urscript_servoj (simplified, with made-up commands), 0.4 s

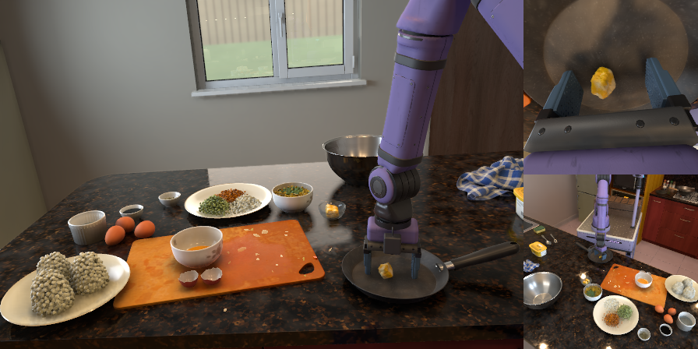R joints -18 35 -1 134 4 12 44, 637 52 24, -1 0 -100, -51 -86 0, 80. Camera -23 462 510, 92 -21 -33, -25 -97 -7
servoj([-0.3116, 0.6040, -0.0218, 2.3338, 0.0644, 0.2079, 0.7604])
rq_move(37)

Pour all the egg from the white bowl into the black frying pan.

servoj([-0.3327, 0.4895, -0.0407, 2.3307, 0.0632, 0.3260, 0.7708])
rq_move(35)
